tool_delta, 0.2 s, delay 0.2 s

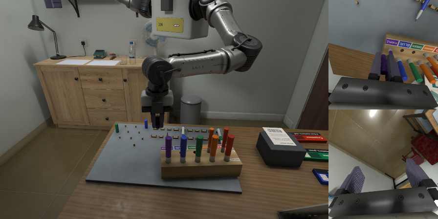R -532 -26 1027, 0 100 0, 71 0 -71, 94. L -22 322 525, 0 100 0, 100 0 4, 13. Camera 1279, 0 47 88, 100 0 0

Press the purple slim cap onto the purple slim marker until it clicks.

R500500500 L474530497500500500495
